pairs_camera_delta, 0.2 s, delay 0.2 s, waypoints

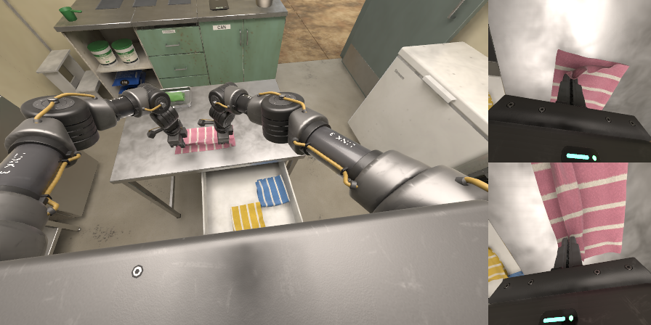R -104 -103 823, -11 36 93, -14 -93 35, 2. L -291 -85 812, -1 41 91, -13 -91 40, 2. Base. Head -7 60. Camera 1534, 0 -50 -87

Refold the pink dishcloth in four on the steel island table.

R: position x=+1 y=+6 z=+6 rotation rx=-0.3 ry=+0.2 rz=-0.1 grip=-2 | L: position x=+0 y=+6 z=+6 rotation rx=-0.2 ry=+0.0 rz=-0.1 grip=-2 | base forward=+0 left=+0 turn_left=+0.0 | head pan=+0.3 tilt=+0.1
